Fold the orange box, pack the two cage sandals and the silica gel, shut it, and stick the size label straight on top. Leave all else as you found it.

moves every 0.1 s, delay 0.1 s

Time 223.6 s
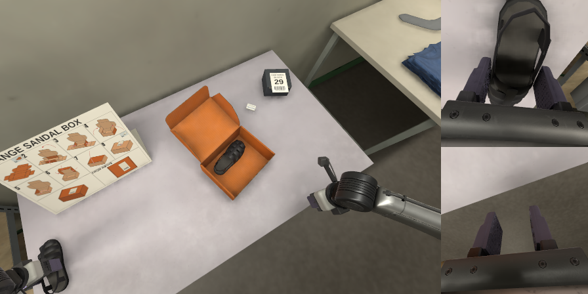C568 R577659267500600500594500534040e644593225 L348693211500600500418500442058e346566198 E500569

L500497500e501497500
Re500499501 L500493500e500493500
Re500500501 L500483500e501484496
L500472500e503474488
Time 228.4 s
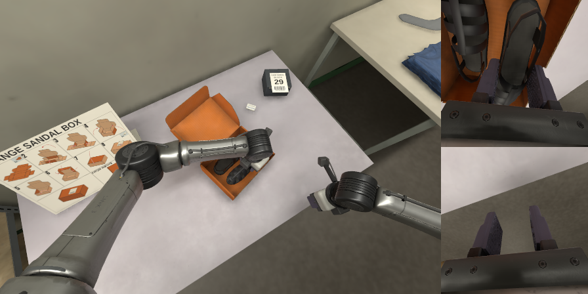C568 R577659267500600500594500534040e645593225 L525678302500600500571500430041e447621284 E500569

L499534500
L499523500
L499513500
L499505501
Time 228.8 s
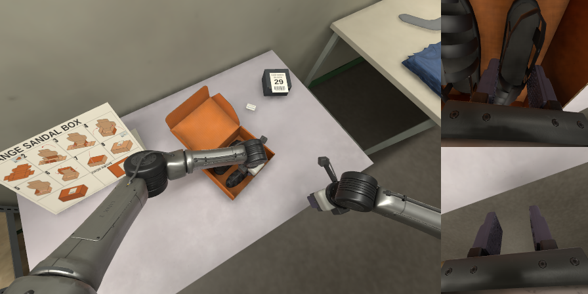C568 R577659267500600500594500534040e644593225 L525691302500600500571500430041e448625281 E500569

L499505500
hold
L499505500
L500500500500500500500
hold
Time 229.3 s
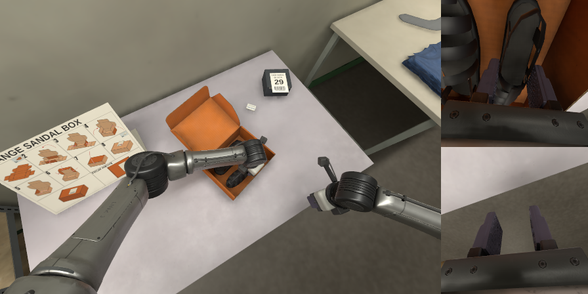C568 R577659267500600500594500534040e645593225 L525691303501600500571499430041e448625280 E500569

hold
L500500500
L500500500500500500523
hold
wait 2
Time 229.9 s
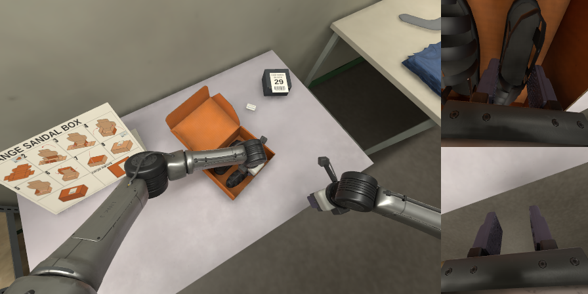C568 R577659267500600500594500534040e644593225 L525691302501600499571499430041e448625280 E500569

hold
hold
hold
hold
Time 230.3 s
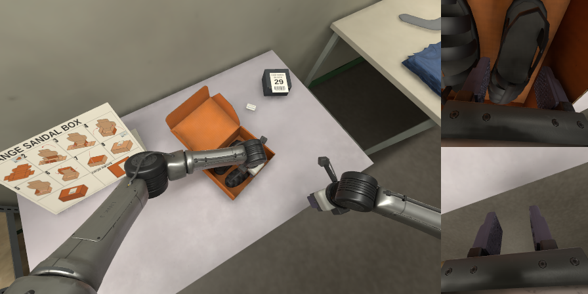C568 R577659267500600500594500534040e644593225 L525691302501600499571499430064e448625281 E500569

hold
hold
R499500505500500500520 L499492500
R498500510 L498482501501500501500
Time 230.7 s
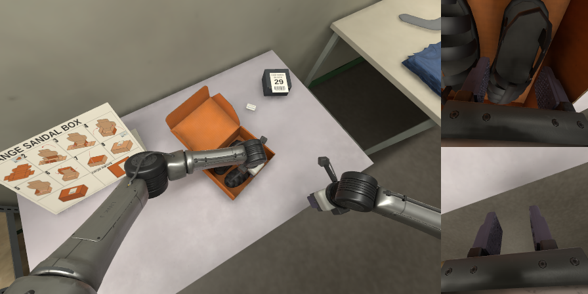C568 R577659267500600500594500534040e644593226 L525691302501600499571499430064e448625281 E500569

R497501516500499500500 L498465502
R496501519 L498452501500499500500
R496501522500499500500 L492450496499498500500
R496501522500498500500 L483457490499497500500e477485511
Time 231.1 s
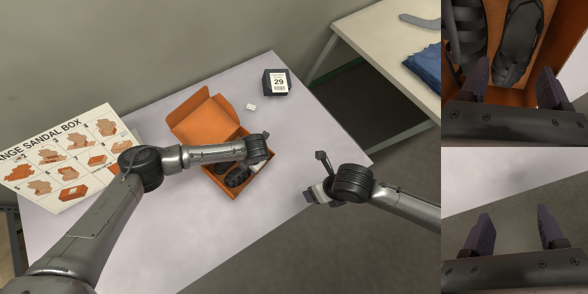C568 R576659273500600500594500534060e643596229 L524677303500600500572500430064e445621284 E500569

R495501521 L468470480500494500500
R495501521 L454483472500491501500
R495501521500499500500 L447490468499489501500
R496501521 L447491467499489500500
